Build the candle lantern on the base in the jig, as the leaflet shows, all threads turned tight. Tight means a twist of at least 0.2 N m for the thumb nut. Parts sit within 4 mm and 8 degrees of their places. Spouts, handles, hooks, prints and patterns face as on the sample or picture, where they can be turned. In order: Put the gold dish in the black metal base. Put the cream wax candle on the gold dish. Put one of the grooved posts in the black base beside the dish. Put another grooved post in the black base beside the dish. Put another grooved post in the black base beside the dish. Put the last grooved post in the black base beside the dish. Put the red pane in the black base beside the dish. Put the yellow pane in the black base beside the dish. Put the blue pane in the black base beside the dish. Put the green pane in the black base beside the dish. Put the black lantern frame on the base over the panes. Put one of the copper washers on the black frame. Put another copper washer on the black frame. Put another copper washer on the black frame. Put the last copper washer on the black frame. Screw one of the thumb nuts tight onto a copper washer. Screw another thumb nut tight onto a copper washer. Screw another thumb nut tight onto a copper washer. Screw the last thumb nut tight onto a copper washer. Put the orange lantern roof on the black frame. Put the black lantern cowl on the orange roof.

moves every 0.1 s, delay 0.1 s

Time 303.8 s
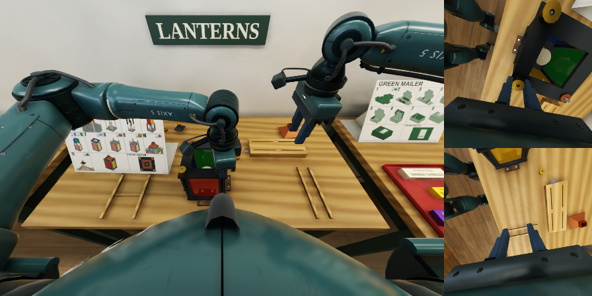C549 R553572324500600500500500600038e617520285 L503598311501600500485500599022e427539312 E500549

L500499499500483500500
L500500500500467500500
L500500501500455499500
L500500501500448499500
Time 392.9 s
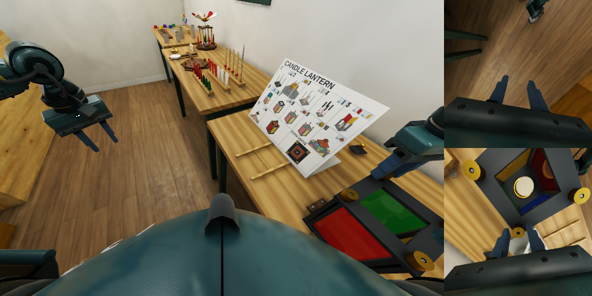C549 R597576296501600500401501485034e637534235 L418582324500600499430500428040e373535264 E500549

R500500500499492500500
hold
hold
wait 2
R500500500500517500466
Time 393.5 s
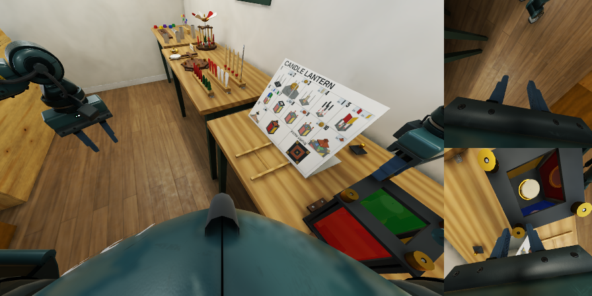C549 R597576296501600499404501472034e637534235 L418582324500600499430500428040e373535264 E500549

R500500500501535500500
R500500500501546499500
R501500500500552499500
R501500500500555500500
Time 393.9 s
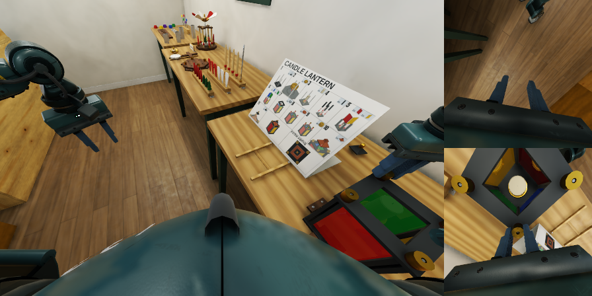C549 R597576296501600499403501525022e637534235 L418582324500600499430500428040e373535264 E500549

R501500500500556499500e501502501
R501500500500556499500
R500500500500556499500
R500500500500557499500
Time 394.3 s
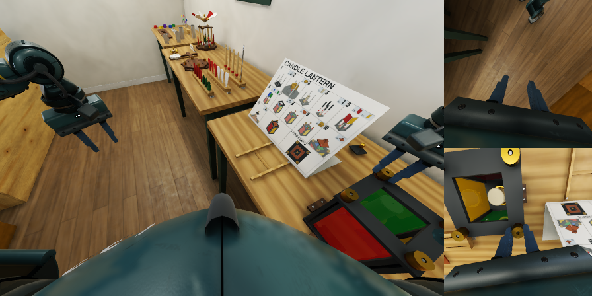C549 R597576296500600499445501584022e637534235 L418582324500600499430500428040e373535264 E500549

R500500500500556499500
R500500500499556499500
R500500500499556499500
R500500500499556499500
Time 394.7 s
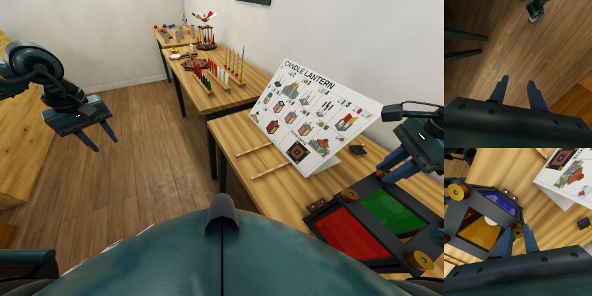C549 R597576296500600499537501593022e637534235 L418581324500600499430500428040e373535264 E500549

R500500500499556499500
R500500500500556499500e501503503
R500500500500557499500
R500500501500556499500
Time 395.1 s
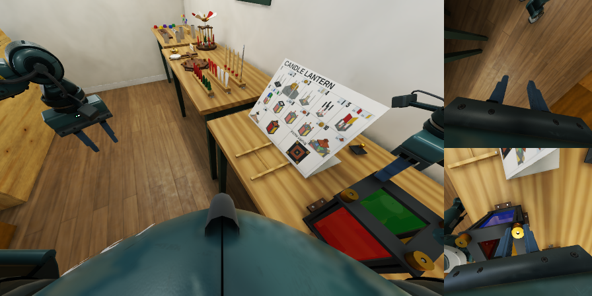C549 R597576296500600499590500543022e637534235 L418582324500600499430500428040e373535264 E500549

R501500501499556499500
R501500501499556499500
R501499501500556499500
R501499501500557498500
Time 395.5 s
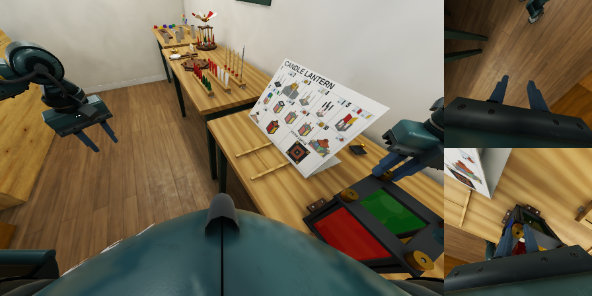C548 R597577296500600499587500451022e637534235 L418582324500600499430500428040e373535264 E500549

R501499500500556498500
R501499500500556498500
R501499500499556499500
R501499500499557499500
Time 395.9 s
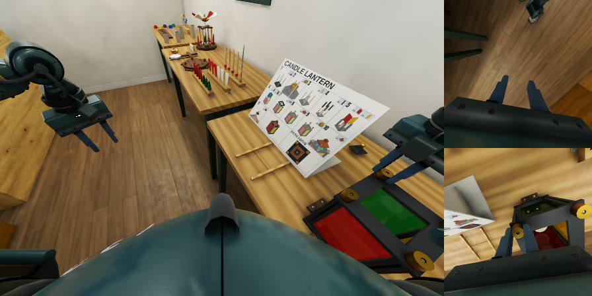C549 R597577296500600500521500402022e637534234 L418582324500600499430500428040e373535264 E500549

R501499500499555499500
R501499500499549499500
R501499500499540499500
R501499500499523499500e501504503
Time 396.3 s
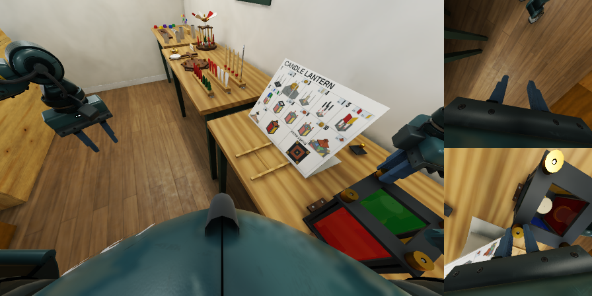C549 R597577296500600500446500416022e637533234 L418582324500600499430500428040e373535264 E500549

R501499500499508499500
hold
hold
R501499500500483499512
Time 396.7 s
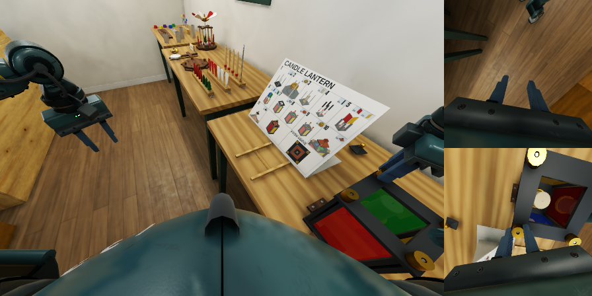C549 R597576296500600500435500424022e637534235 L418581324500600499430500428040e373535264 E500549

R501499500500466499500
R500500499499454500500
R500501500499447500500
R500501500500444500500
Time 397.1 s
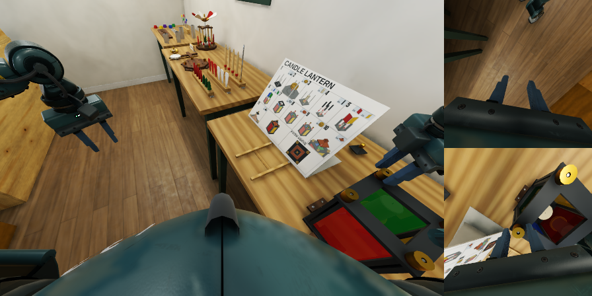C549 R597576296501600499484500401034e637534235 L418581324500600499430500428040e373535264 E500549

R500500500500444500500
R500500500500444500500
R500500500500444500500
R500500500500444501500
